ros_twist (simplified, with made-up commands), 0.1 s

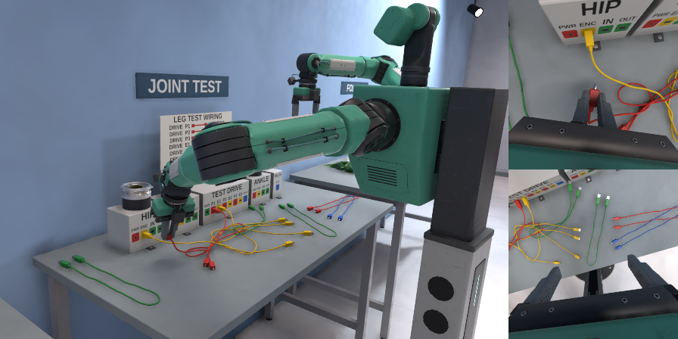R 491 -99 390, 0 0 -100, 0 -100 0, 110. L 506 502 87, 36 -6 -93, -18 -98 -1, 14. Camera -418 1121 537, 67 -71 -22, -72 -70 4

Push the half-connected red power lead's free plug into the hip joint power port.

right_twist: {linear: {x: 0.000, y: 0.000, z: 0.000}, angular: {x: 0.00, y: 0.00, z: 0.00}}
right_gripper: {position: 0.110}
left_twist: {linear: {x: 0.136, y: 0.072, z: -0.090}, angular: {x: 0.02, y: -0.04, z: 0.75}}
left_gripper: {position: 0.000}
